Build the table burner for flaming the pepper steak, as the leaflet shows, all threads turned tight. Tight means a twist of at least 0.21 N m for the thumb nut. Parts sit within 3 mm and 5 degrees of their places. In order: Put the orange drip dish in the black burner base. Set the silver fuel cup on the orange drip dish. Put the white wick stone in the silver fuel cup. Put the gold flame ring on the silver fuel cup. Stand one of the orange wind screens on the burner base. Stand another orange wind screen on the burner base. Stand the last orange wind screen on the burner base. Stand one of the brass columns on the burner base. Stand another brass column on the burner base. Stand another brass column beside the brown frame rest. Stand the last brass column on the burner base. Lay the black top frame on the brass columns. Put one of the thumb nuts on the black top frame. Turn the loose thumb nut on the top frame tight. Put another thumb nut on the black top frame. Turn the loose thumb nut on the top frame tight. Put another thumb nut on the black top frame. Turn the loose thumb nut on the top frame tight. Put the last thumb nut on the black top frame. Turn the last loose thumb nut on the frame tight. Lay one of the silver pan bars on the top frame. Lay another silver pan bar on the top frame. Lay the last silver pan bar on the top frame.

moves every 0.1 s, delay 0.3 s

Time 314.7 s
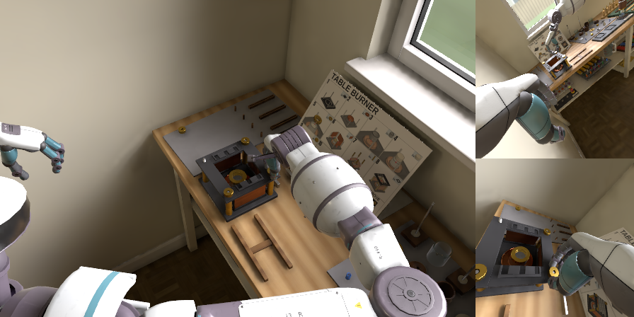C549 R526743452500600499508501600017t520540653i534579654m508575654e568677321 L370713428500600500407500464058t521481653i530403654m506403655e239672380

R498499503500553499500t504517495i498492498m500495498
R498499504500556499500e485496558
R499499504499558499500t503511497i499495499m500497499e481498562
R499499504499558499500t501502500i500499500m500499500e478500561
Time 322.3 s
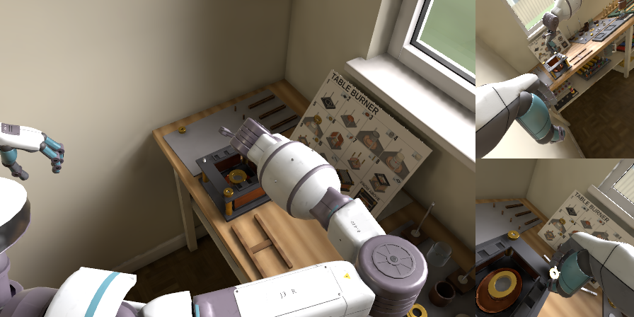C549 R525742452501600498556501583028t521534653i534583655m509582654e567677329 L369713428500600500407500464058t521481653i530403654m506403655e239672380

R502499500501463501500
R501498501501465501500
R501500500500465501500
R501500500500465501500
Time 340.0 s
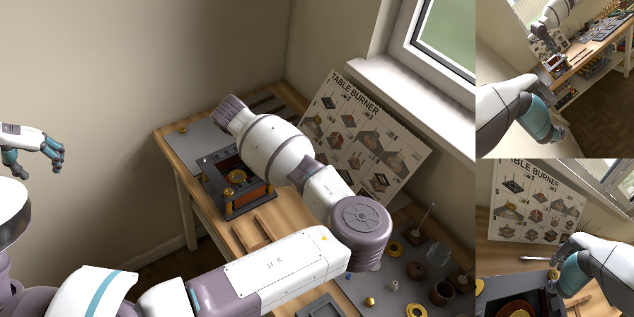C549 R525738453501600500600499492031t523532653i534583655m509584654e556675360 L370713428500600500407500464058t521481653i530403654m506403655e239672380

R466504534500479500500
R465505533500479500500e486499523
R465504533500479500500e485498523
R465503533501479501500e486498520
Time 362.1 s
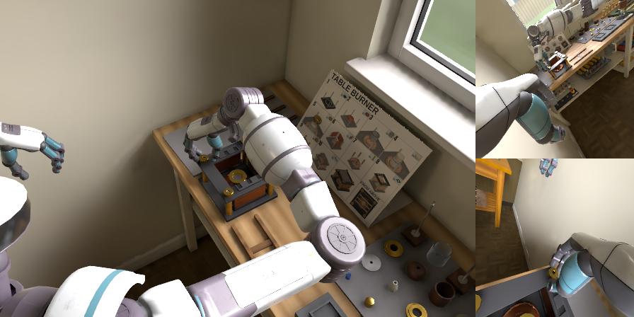C549 R475742466500600501400500508026t521535653i534582654m509581654e547706369 L369713428500600500407500464058t521481653i530403654m506403655e239672380

R499501500499468499500t501500500i499500500m500500499
R500500500499492499500t501506498i499498499m500498499
R501500499499520499500t501516495i499494498m500494497e513499485
R501500499500541499500
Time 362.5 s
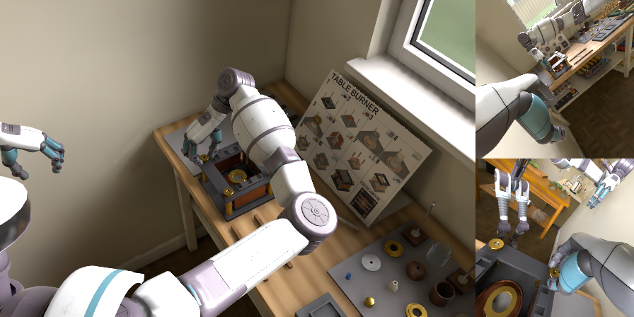C549 R474743467499600500415500447021t522537653i534580655m509578654e535706385 L369713428500600500407500464058t521481653i530403654m506403655e239672380

R501499498500552500500t501513496m500496498
R500499498500554501500t502515496i499493498m500495499e533500453
R500499499501552501500t503517495i499491498m499494498
R499499499501550501500t504520493i498490497m499492497
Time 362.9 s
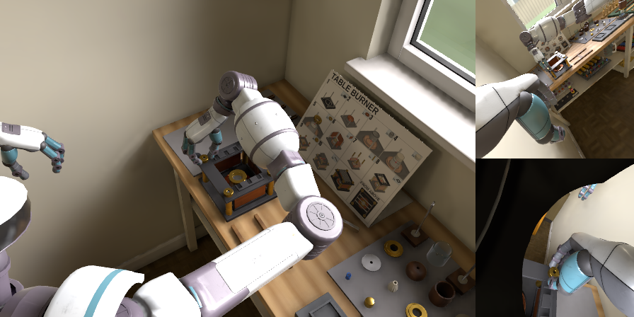C549 R475743466501600499401501489017t521540652i534579654m509577653e543706375 L370713428500600500407500464058t521481653i530403654m506403655e239672380

R499499499501547501500
R499499500501543501500t503521493i498489497m500492497
R498499500502542501500t503519494i498490497m500493498
R498499500502543501500m500494498e503512487
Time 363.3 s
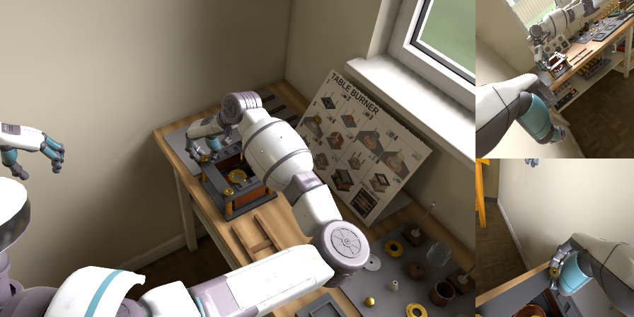C549 R475743466501600498417502555016t521541652i534579654m508575653e553704360 L370713428500600500407500464058t521481653i530403654m506403655e239672380

R498499500501544500500t503518494m500495498
R498500501500545500500t503517495i499492498
R498499501500546499500t504516495m500495498
R498500501500548499500t504516496i499493498m500496499
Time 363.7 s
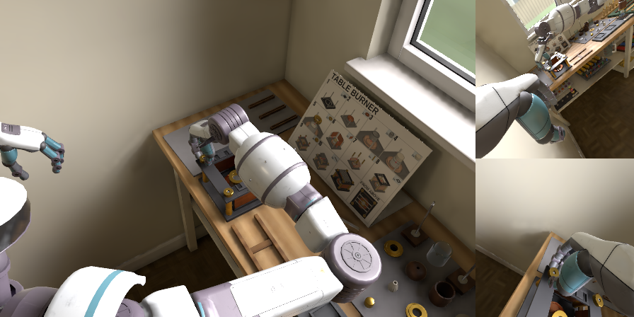C549 R475743465500600499462501592016t520540652i533578654m508575653e555707354 L370713428500600500407500464058t521481653i530403654m506403655e239673380

R498500502500551499500t504514496i499494498
R498500502500553499500t502507498i499497499m500498499
R498500502500554499500t500501500i500501500m500500499
R499500502500541498500t500500499m500501500e470511538
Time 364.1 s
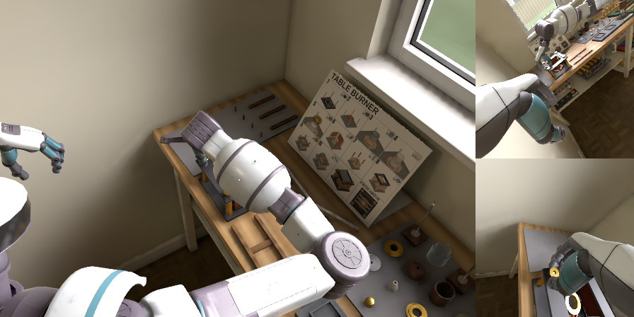C549 R474743465499600499526501596016t520539653i534578654m508575653e550712362 L369713428500600500407500464058t521481653i530403654m506403655e239672380

R499500502499521498500t501500500i500501500m500501500
R500500501499506498500t501500500i500502500m500501500
Rt501500500i500502500m500502500
Rt502499500i500502500m500503500
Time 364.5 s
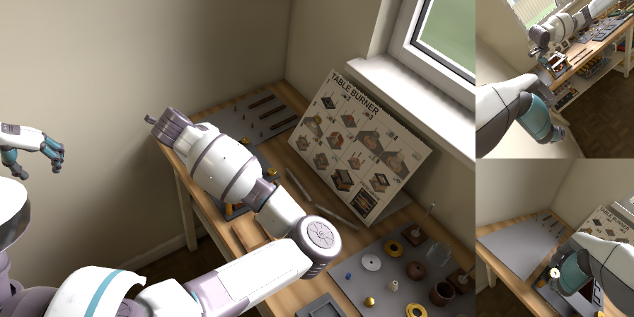C549 R474743466499600501573500568020t518536653i534578654m508576653e540717375 L369713428500600500407500464058t521481653i530403654m506403655e239673380

R500500500499495499500
R500499500499478500500t501500499m500501500
R501498500500459500500
R502497498500448500500e534482457
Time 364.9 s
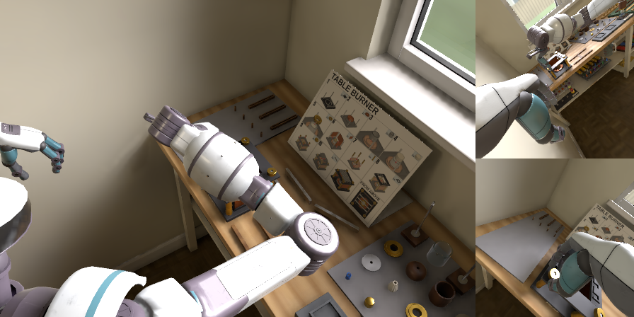C549 R474743466500600500572500569024t520535653i534581654m508579653e539716375 L369713428500600500407500464058t521481653i530403654m506403655e239673380

R503497498501446501500
R502498499501449501500t499500500
R501500500501452502500e519483473
R501500501500454502500t500499501m500502501
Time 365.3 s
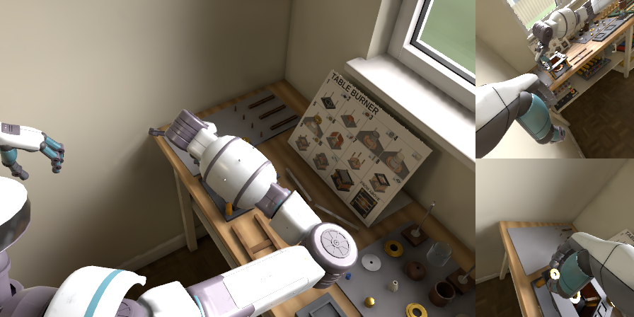C549 R474742466502600499518501598025t520535652i534581654m508579653e550711362 L370712428500600500407500464058t521481653i530403654m506403655e239672380

R502499501500456502500t501499501i500501501
R501500500500457501500m501502501
R501500501500457501500
R500500501500456501500t501500500e491501517
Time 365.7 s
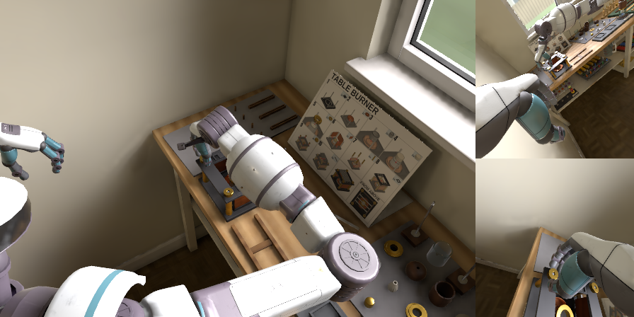C549 R474742466501600500455501589026t520534653i534581654m508581654e555706355 L369713428500600500407500464058t521481653i530403654m506403655e239673380

R500500501500455501500m500501500
R500499501499453501500
R499501501499450500500
R499501501499447500500i500498499
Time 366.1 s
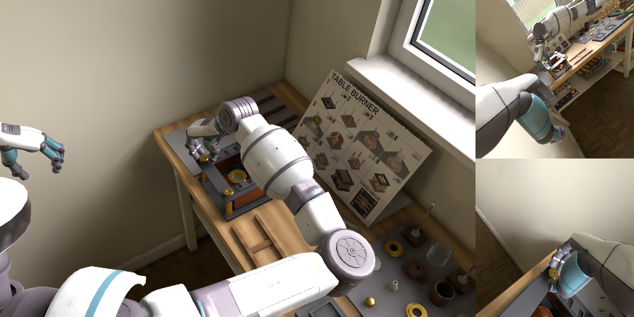C549 R475742466501600501413500548027t521534653i534582655m509582654e552706360 L369713428500600500407500464058t521481653i530403654m506403655e239672380

R499502501499446499500t500503500i500495499m500496500e467498547
R499502501499446499500t500504500i500499500m500495500
R498501501499459499500t500504500m500495500
R499501500498479499500t500501500i499500500m500499500
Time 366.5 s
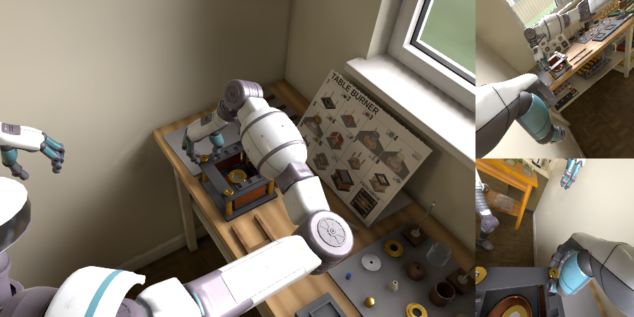C549 R475743466500600501402500480025t522535653i534580654m509582654e542708376 L369713428500600500407500464058t521481653i530403654m506403655e239672380

R501500499499506499500t501506499i499495499m500497499
R501500498499532500500t501515496i499491498m499493497e521501475
R502500498500548500500t502522492i499488496m499490495
R502499498500554500500t503520493i499490497m499492496
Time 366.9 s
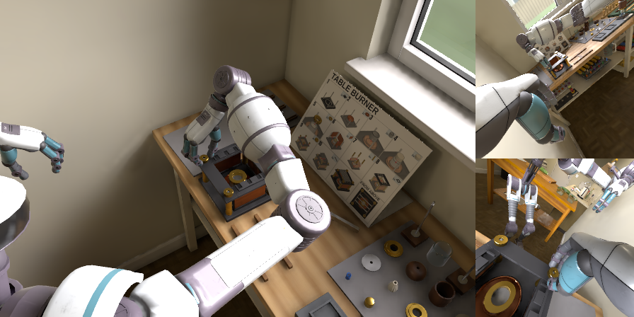C549 R474743467500600500413500450021t521537653i533580655m509578654e535707384 L369713428500600500407500464058t521481653i530403654m506403655e239672380

R500499498500553501500t504519494i498489497m500492497
R499499498501551501500t505517495m500493498e529495457
R499499498501548501500
R499499498501546501500t504516495i498490497m500495498
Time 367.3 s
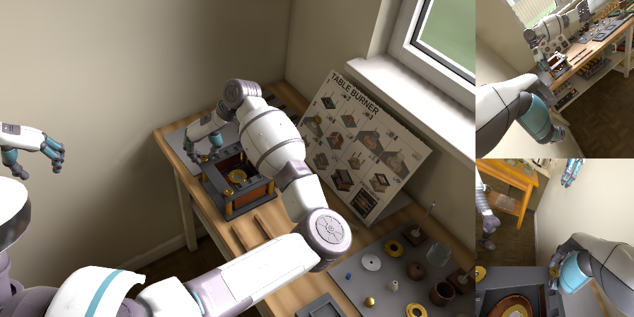C549 R475743466502600499401502516016t519540652i534578654m508575653e547708368 L370713428500600500407500464058t521481653i530403654m506403655e239672380

R499499499501544501500t504515496m500496498
R498499499501543501500t504513497i498491498m500497499e507501483
R498499499501543501500i498492498
R498500499501544500500t503512497m500498500
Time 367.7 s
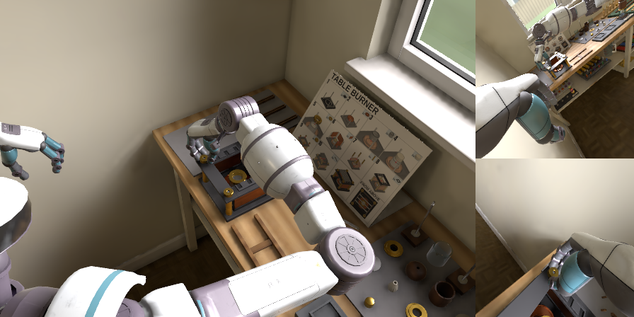C549 R475743466501600499431502572016t520540652i534578655m508574653e554705357 L370713428500600500407500464058t521481653i530403654m506403655e239673380

R497500500501545500500t503511497i499493498
R497500500501547499500t503510498i499494498m501499500
R497500501500550499500t504509498
R497500501500553499500t503506499i499496499m501500500e475513539
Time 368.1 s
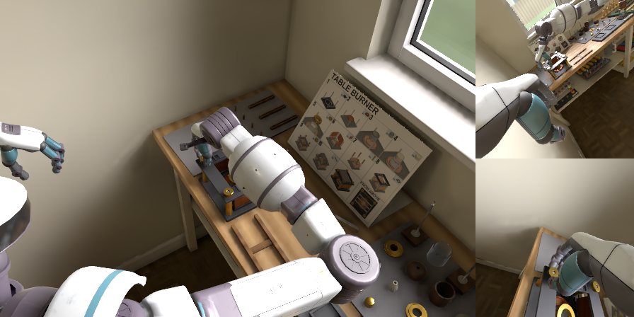C549 R475743466500600499484501599017t520539653i534578655m508574654e554707355 L369713428500600500407500464058t521481653i530403654m506403655e239672380

R497501502500554499500t501502500i500499500m499500500
R497500502500549499500t500500499i500501500
R498500502500532499500m499501500
Rt501500500i500502500m500501500
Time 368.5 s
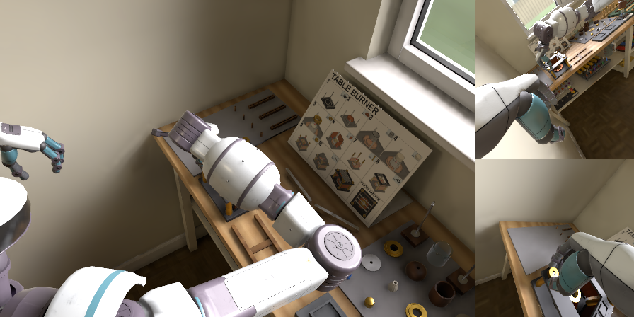C549 R474743465499600500552501585018t519537653i534578655m509575654e546713368 L370713428500600500407500464058t521481653i530403654m506403655e239673380

Rt501499500i500502500
Rt501497500i500504500m500504500
hold
R499501501500499499500m500503500
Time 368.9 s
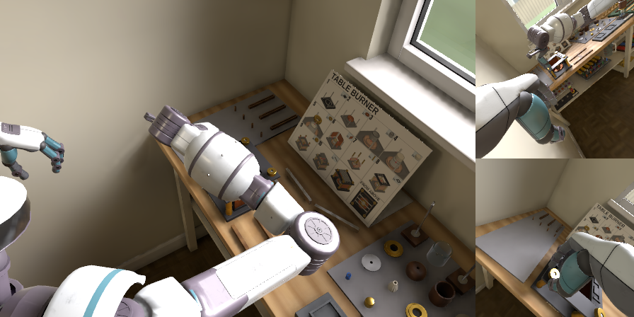C549 R474743466500600500574500568022t520536653i534579655m508576654e539716375 L369713428500600500407500464058t521481653i530403654m506403655e239672380

R500500500500483500500t501500500m501503500e512492487
R500499500500463500500
R502497498500450500500e534482458
R502497497500447500500
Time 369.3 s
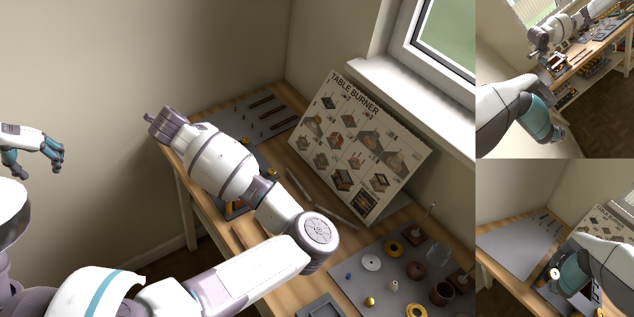C549 R473743466500600500568500573027t520533653i534583655m508580654e540715374 L369713428500600500407500464058t521481653i530403654m506403655e239673380

R502497499501448501500
R501499500501451502500e521483469
R501500501500453502500
R502498501500455502500e509487489
